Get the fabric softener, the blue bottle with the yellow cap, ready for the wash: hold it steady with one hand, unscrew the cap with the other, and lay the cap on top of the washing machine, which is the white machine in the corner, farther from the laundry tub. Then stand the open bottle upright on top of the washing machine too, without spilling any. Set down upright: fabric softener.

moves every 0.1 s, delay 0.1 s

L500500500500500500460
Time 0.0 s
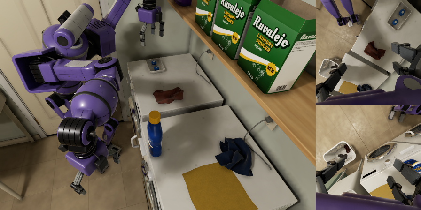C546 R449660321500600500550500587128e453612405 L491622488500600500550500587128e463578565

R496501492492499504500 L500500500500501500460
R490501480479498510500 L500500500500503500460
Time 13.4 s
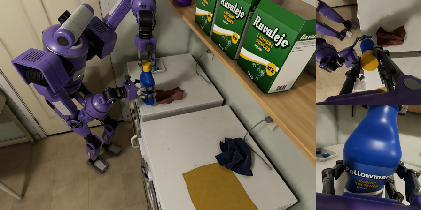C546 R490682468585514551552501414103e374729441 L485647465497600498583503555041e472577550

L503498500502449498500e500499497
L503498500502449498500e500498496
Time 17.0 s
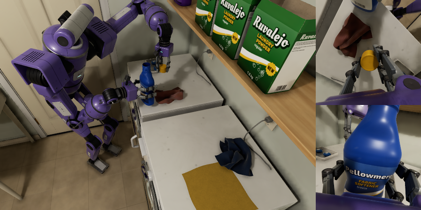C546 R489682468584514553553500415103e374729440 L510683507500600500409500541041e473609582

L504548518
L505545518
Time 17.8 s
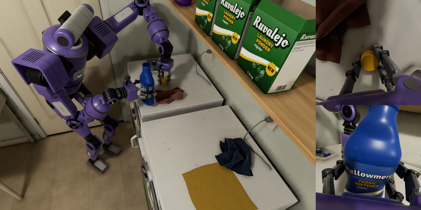C546 R489683468584514553553500415103e374729440 L513712516500600500409500541041e475608578

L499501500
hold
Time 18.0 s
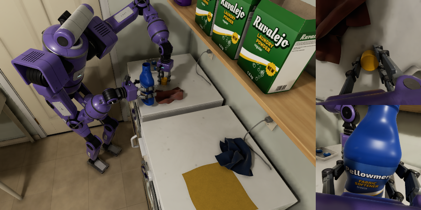C546 R489682468584514553553500415103e374729440 L513712516501600499409501541041e475608578

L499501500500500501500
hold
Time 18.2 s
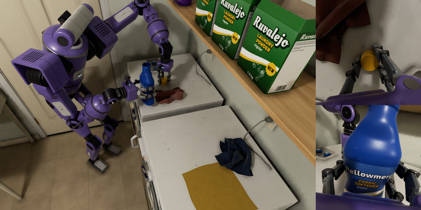C546 R489682468584514553553500415103e374729440 L513712516501600499409501541041e475608578

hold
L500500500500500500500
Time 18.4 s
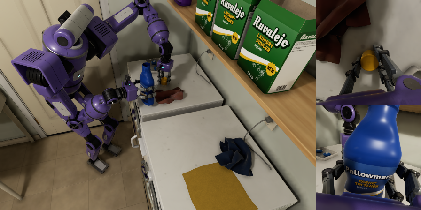C546 R489682468584514553553500415103e374729440 L513712516500600499409500541041e475608578

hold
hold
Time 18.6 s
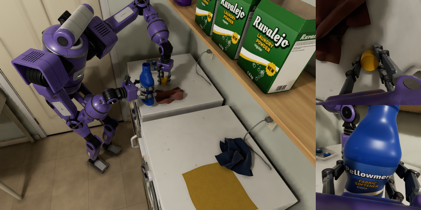C546 R489683468584514553553500415103e374729440 L513712516500600499409501541041e475608578

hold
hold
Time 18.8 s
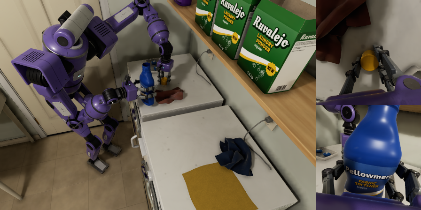C546 R489683468584514553553500415103e374729440 L513712516500600499409501541041e475608578

hold
hold
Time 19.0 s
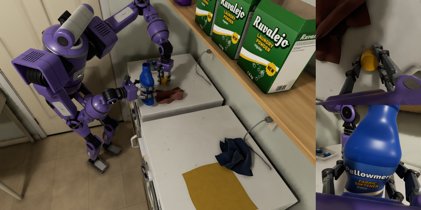C546 R489682468584514553553500415103e374729440 L513712516500600499409501541041e475608578

hold
L500500500500500500531
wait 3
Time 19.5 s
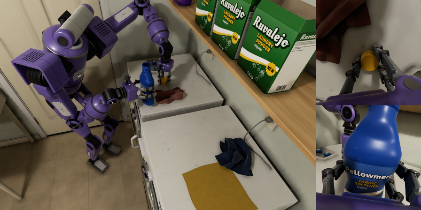C546 R489682468584514553553500415103e374729440 L513712516500600499409500541041e475608578

hold
hold
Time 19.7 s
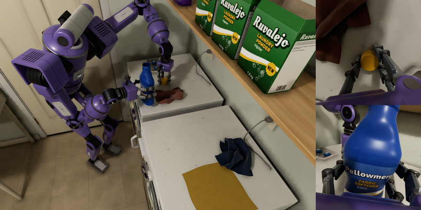C546 R489682468584514553553500415103e374729440 L513712516500600499409500541056e475608578

hold
hold
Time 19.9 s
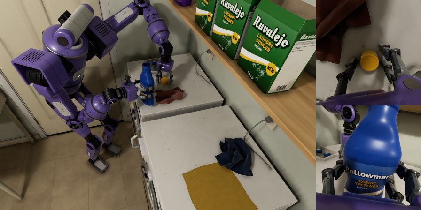C546 R489682468584514553553500415103e374729440 L513712516500600499409500541072e475608578

hold
R499501500 L499496500
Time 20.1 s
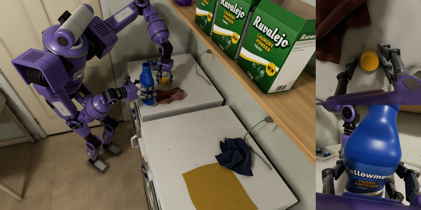C546 R489682468584514553553500415103e374729440 L513712516500600499409500541072e475608578

R500504500 L499489500
R500508501 L499477500
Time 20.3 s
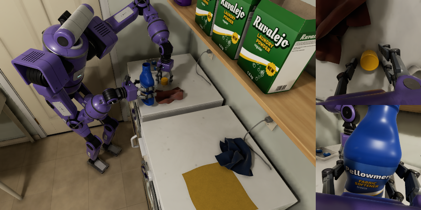C546 R489683468584514553553500415103e373729439 L513711516500600499409500541072e474610580

R500512501 L499464501
R500512501499501500500 L499457501
